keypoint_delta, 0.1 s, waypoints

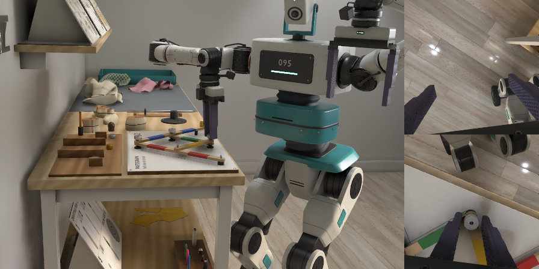R 43 392 1577, 6 100 -1, 39 -3 -92, 34. L 380 179 1142, 0 100 0, -76 0 65, 128. Base. Camera 452, 1 24 97, 100 -3 0

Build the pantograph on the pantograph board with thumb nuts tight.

R507500499496498469476502535 L500500500 B500500500
